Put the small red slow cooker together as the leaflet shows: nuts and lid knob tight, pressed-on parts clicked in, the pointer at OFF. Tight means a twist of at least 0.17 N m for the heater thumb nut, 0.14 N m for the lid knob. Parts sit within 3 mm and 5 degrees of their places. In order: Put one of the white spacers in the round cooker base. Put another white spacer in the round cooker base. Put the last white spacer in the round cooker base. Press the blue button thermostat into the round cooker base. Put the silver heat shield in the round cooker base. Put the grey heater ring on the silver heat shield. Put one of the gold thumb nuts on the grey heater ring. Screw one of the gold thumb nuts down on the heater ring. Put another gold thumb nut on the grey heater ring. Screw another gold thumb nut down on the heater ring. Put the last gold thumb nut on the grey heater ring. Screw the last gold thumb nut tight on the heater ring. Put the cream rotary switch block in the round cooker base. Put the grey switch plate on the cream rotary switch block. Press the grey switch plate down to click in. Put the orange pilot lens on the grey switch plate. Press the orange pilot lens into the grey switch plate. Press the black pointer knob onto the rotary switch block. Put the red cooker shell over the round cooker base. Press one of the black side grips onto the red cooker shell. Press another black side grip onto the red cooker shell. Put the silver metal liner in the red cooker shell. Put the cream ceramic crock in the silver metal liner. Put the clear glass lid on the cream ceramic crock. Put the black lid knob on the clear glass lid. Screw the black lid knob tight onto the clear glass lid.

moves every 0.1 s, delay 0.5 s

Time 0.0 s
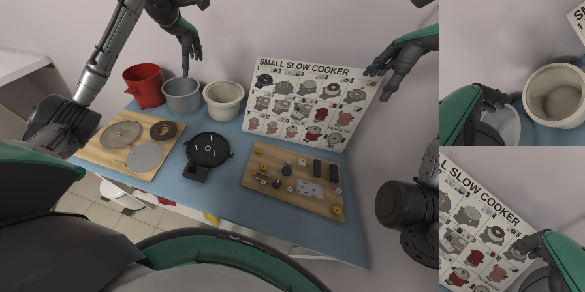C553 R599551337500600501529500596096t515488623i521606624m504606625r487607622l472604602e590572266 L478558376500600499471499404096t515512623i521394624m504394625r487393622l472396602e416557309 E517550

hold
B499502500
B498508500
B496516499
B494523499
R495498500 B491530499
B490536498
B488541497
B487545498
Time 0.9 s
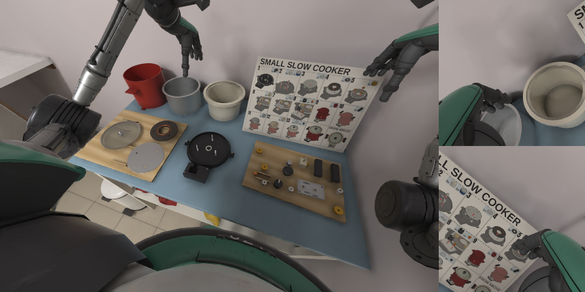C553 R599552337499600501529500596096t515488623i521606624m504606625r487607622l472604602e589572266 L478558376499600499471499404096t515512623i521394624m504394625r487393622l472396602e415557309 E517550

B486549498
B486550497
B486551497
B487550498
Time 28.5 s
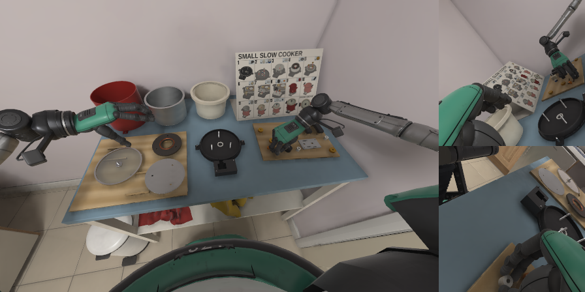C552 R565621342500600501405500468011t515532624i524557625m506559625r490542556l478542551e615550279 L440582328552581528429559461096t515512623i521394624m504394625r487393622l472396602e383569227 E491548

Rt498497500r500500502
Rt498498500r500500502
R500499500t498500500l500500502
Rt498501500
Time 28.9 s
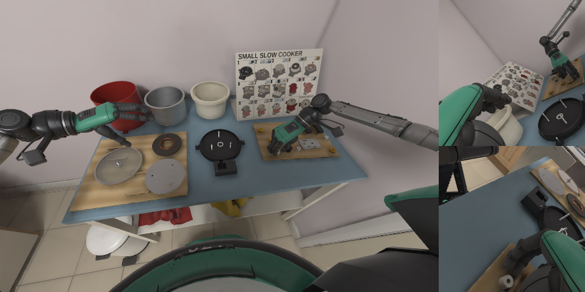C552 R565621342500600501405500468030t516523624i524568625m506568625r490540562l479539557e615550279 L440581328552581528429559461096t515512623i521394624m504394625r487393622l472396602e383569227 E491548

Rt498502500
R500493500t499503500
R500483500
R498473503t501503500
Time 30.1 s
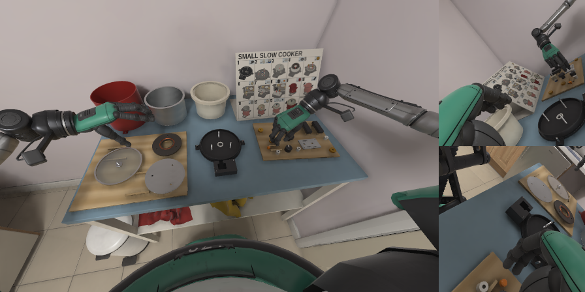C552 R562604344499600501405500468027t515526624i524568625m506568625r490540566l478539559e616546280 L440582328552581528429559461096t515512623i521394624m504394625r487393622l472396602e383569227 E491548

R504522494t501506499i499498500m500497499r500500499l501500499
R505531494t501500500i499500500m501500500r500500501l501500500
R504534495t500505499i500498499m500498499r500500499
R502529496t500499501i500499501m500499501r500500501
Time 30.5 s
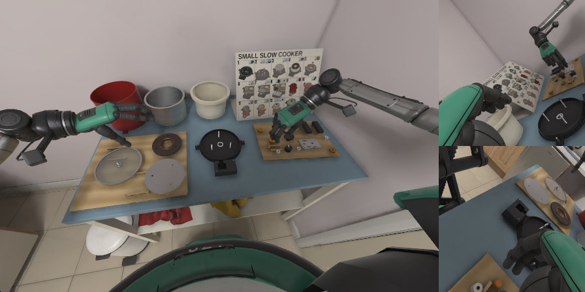C552 R562603344499600501405500468027t515526624i524568625m506568625r490540566l478539559e616546280 L440582328552581528429559461096t515512623i521394624m504394625r487393622l472396602e383569227 E491548

R500521498t500502500i500499500m500499500r500500499
R499511500t500507498i500496499m500496499r500500498l500500498
R500503500t500499500i500499500m500499500r500500501l500500501
Rt499498501i500501501m500501501r500500501l500500501
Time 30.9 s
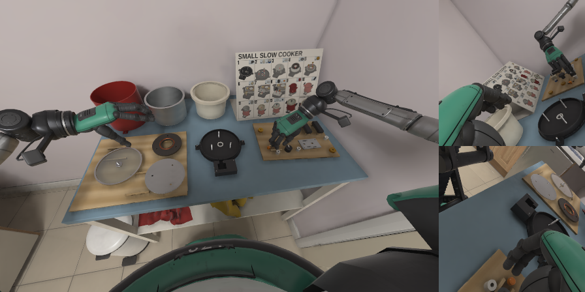C552 R564615342499600501405500468024t516528624i523567625m506567625r490540566l479539559e616549279 L440582328552581528429559461096t515512623i521394624m504394625r487393622l472396602e383569227 E491548

Rm500502501
hold
Rt499497500
Rt499504500i500494500m500495500
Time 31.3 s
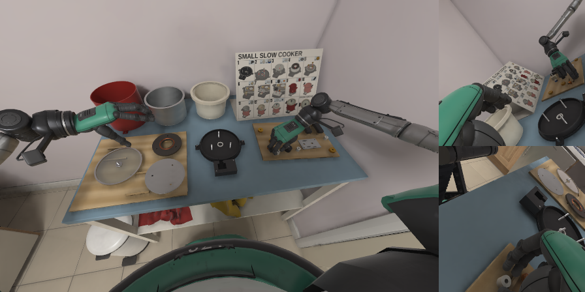C552 R564621342500600501405500468017t515532623i523564625m506564624r490540565l479539558e615551279 L440582328552581528429559462096t515512623i521394624m504394625r487393622l472396602e383569227 E491548

hold
Ri500493500m500495500
Rt499504500i500493500m500495500
Rt499504500i500493500m500495500
Rt499500500m500494500
Rt500504499i500496499m500498499
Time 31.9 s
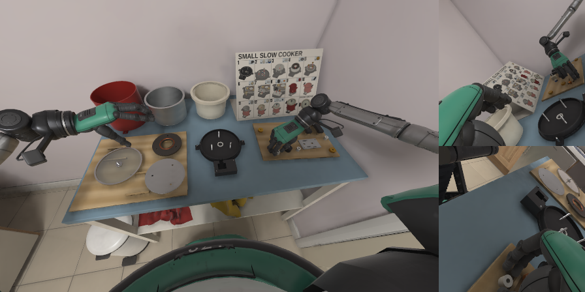C552 R564621342500600501405500468017t516531624i523563626m506563625r490540566l479539560e615551279 L440581328552581528429559461096t515512623i521394624m504394625r487393622l472396602e383569227 E491548

Rt501510497i499495498m500497498r500500498l500500498
Rt501516495i498494497m499495497r500500497
Rt501516495i498493497m499494497r500500497l501500497
Rt501510497i499494498m500495498r500500497
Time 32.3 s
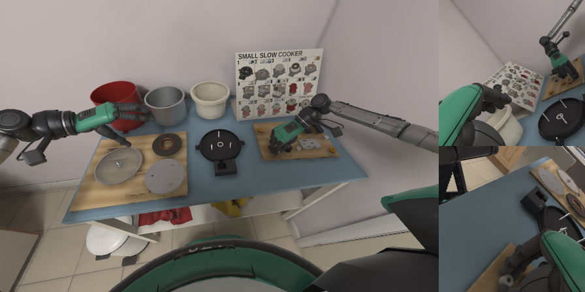C552 R564621342500600501405500468009t515533625i524556627m506559626r490540566l479539560e615551279 L440582328552581528429559461096t515512623i521394624m504394625r487393622l472396602e383569227 E491548

Rr500500497l501501498
Rr500500497l500500498
Rr500500497l500500498
hold
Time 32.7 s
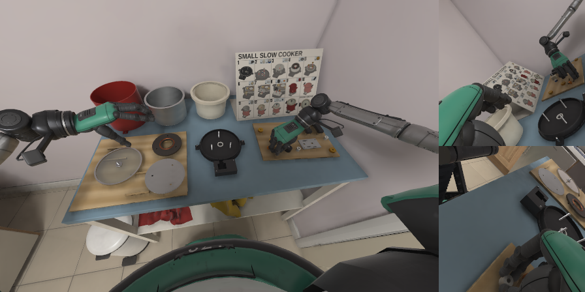C552 R564621342500600501405500468006t515535624i524555626m506558626r490540564l479539558e615551279 L440582328552581528429559461096t515512623i521394624m504394625r487393622l472396602e383569227 E491548

R499494500t502510497r500501497l500501498
R497485501e502492501
R487481505500502500500
R471486510500505500500r499501499l500501498
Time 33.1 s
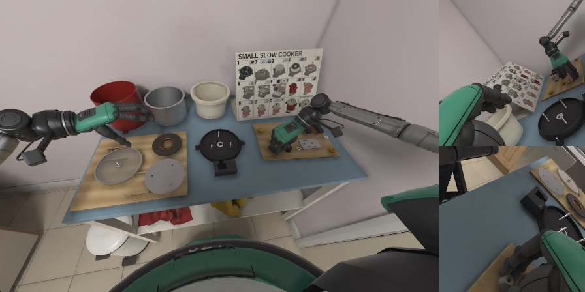C552 R564621342500600501405500468007t515535624i525555626m507558626r490540560l479540555e615551279 L440582328552581528429559461096t515512623i521394624m504394625r487393622l472396602e383569227 E491548

R458492514500506500500
R454494515500507500500
R453494516500508500500r500501499
R454494515500507500500t502511496i498493497m499495497
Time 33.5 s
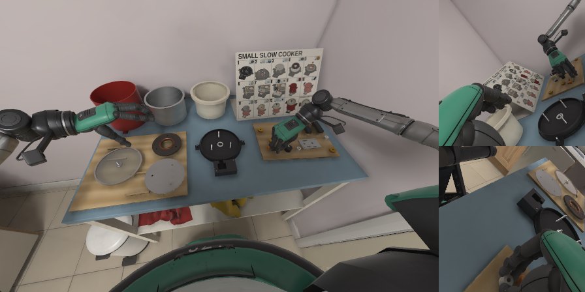C552 R562616343500600501405500469007t516535624i525555626m507558626r491541557l479541553e615548280 L440581328552581528429559461096t515512623i521394624m504394625r487393622l472396602e383569227 E491548

R454494515500507501500t502513496m499494497r500501499e478503521
R454494515501508501500t502514495i497492497
R454494515501508500500
R454495515500507500500
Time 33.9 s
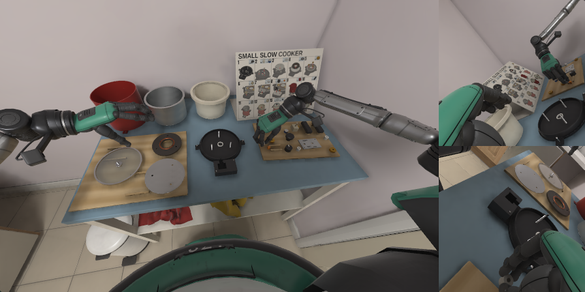C552 R543613349500600500402500479007t516535624i525555626m507558626r490542557l478542551e608552288 L440581328552581528429559461096t515512623i521394624m504394625r487393622l472396602e383569227 E491548

R455494515500507500500i498491496
R457495514501507500500
R464495512501506500500
R474497508500504500500
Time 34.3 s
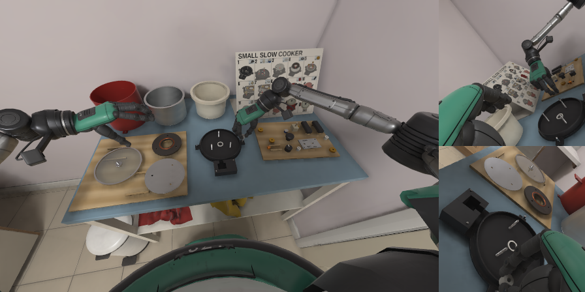C552 R523610356499600500400499490006t516536624i524556626m506557625r490543556l478542551e598553297 L440581328552581528429559461096t515512623i521394624m504394625r487393622l472396602e383569227 E491548

R485498505501502500500e489496505
Rt501511496i499492497m500495498
Rt501509498i499493498m500496499
hold
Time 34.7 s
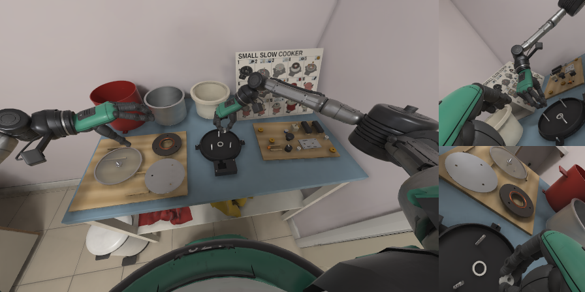C552 R505608362500600500400500500006t516536624i524556626m506557625r490543556l478542551e585554304 L440581328552581528429559461096t515512623i521394624m504394625r487393622l472396602e383569227 E491548

Rt501509497m500496498
R501501500500501501500t501510497
R503505501500501502500
R505507501501501502500
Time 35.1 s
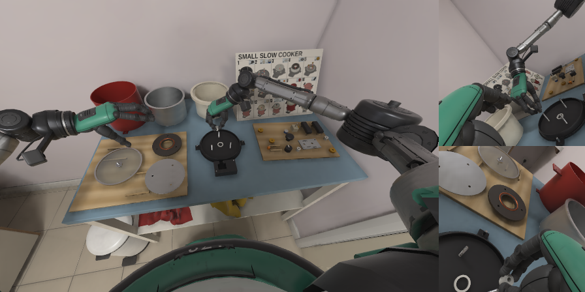C552 R501608364500600500400500502006t516535624i524556626m506558625r490543556l478542551e582554306 L440582328552581528429559461096t515512623i521394624m504394625r487393622l472396602e383569227 E491548

R505507501501501502500
R504504501
R502502500500500501500
hold
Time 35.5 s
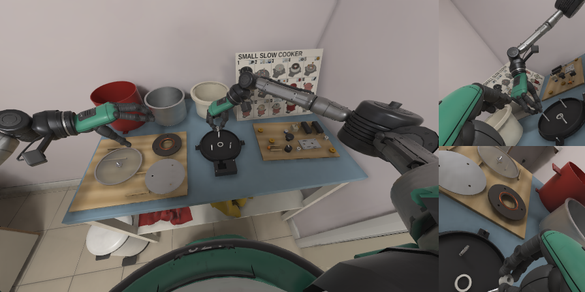C552 R501609364498600501400498503006t516535624i524555626m506557625r490543556l478542551e582554305 L440582328552581528429559461096t515512623i521394624m504394625r487393622l472396602e383569227 E491548

R500500500
hold
R500501500
R500503501
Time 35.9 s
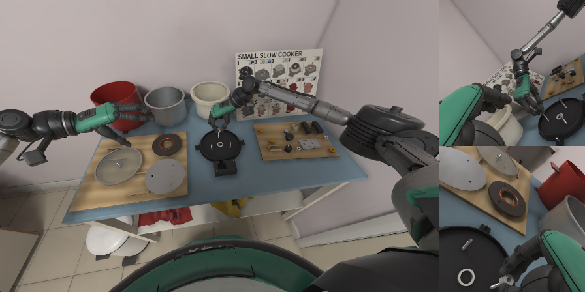C552 R503611364496600501400496504006t516535624i524555626m506557625r490543556l478542551e584556304 L440582328552581528429559461096t515512623i521394624m504394625r487393622l472396602e383569227 E491548

R499505501
R499505501499500500500
R500505500
R500505500
R500505500
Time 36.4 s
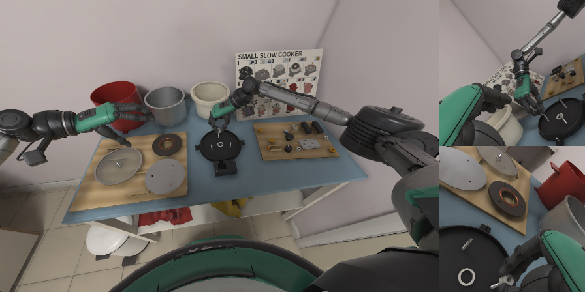C552 R503612364496600501400496504006t516535624i524555626m506557625r490543556l478542551e583556304 L440582328552581528429559461096t515512623i521394624m504394625r487393622l472396602e383569227 E491548

R500506499
R500506499
R500505500
R500505500
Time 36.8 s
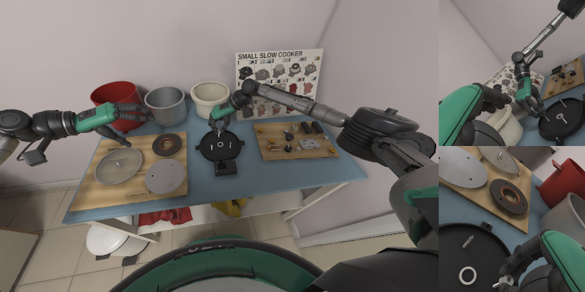C552 R503614365496600501400496504006t516535624i524555626m506557625r490543556l478542551e582557304 L440582328552581528429559461096t515512623i521394624m504394625r487393622l472396602e383569227 E491548

R500505500
R500505500
R500505500
R500506500
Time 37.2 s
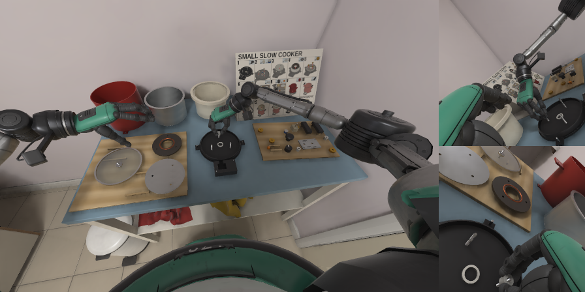C552 R503617365496600500400496504006t516535624i524555626m506557625r490543556l478542551e582558304 L440582328552581528429559461096t515512623i521394624m504394625r487393622l472396602e383569227 E491548

R500506500
R500505499
hold
Rt502511496i498492497m500497499
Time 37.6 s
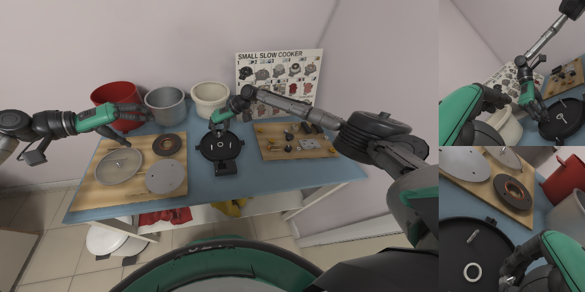C552 R503619365496600501400496504006t516535624i524555626m506557625r490543556l478542551e581559304 L440582328552581528429559461096t515512623i521394624m504394625r487393622l472396602e383569227 E491548

R500501500t502513496m500496499
Rt502514495i497491496m500495498
Rt501509497i498494497m500497498
Rt500502500i500499500m500499500
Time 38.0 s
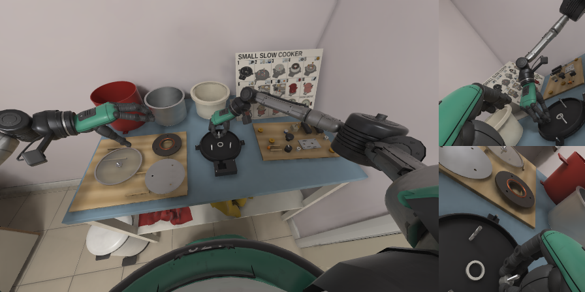C552 R503621365496600501400496504006t515535624i524555626m506557625r490543556l478542551e581560304 L440582328552581528429559461096t515512623i521394624m504394625r487393622l472396602e383569227 E491548

R500500500t500499500i501501500m500501500
Rt500498500i500501500m500502500
Rt500498500i500502500m500502500
Rt500498500i500503500m500503500
Rt500494500i500509500m500507500r500499502l500499501
Rt500493500i499510500m500507500r500497503l501497503
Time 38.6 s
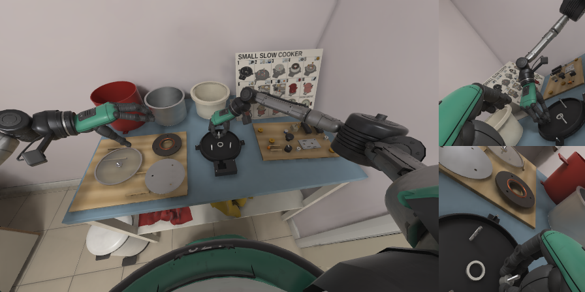C552 R503621365496600501400496504009t515534624i525556626m506559625r490543556l478542551e581560304 L440582328552581528429559461096t515512623i521394624m504394625r487393622l472396602e383569227 E491548

Rt500495500r500498506l500498505
Rr500499504
Rm500501500r500500503l500500502
Rr500500502l501500502
Rr500500502
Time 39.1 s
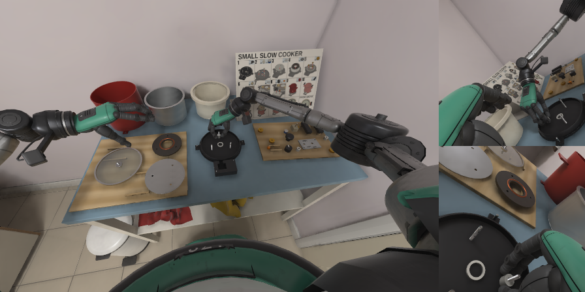C552 R503621365496600501400496504019t515529624i524563626m506564625r490542557l478541551e581560303 L440582328552581528429559461096t515512623i521394624m504394625r487393622l472396602e383569227 E491548

Rr500500502l501500502
R500495500r500500502l500500502
R500485500r500500502
R503473500500501500500l500500502
R512465498500503500500r500500501e519483499
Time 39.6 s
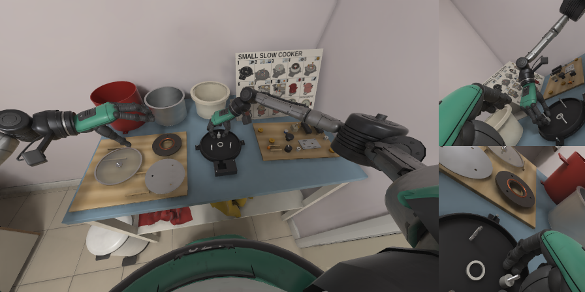C552 R503621365496600501400496504027t515526624i524568626m506568625r490540563l479539557e581560303 L440582328552581528429559461096t515512623i521394624m504394625r487393622l472396602e383569227 E491548

R523465496500507500500e529481493
R537478494500513500500e538486483
R548491492499517500500e543489475
R553498490499518499500
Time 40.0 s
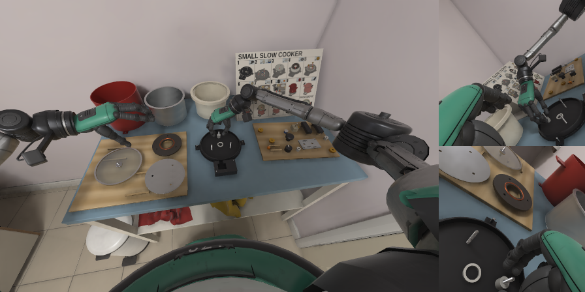C552 R503615364496600501400496504027t515526624i524568626m506568625r490540565l478539559e583558304 L440582328552581528429559461096t515512623i521394624m504394625r487393622l472396602e383569227 E491548

R553499490499518499500
R552499491499517500500
R552499491499517500500
R552499491499518499500
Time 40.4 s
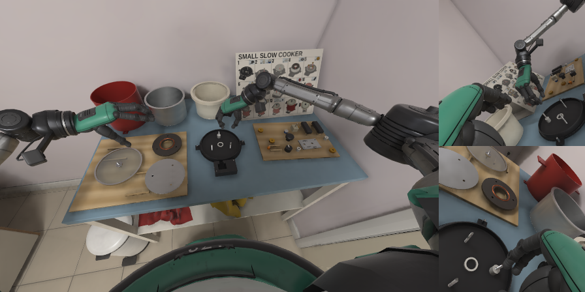C552 R518605362496600502402496522027t515526624i524568626m506568625r490540566l479539560e598551297 L440582328552581528429559461096t515512623i521394624m504394625r487393622l472396602e383569227 E491548

R552499491499518499500
R552499491499518499500
R552499491499518499500
R552499491499518500500
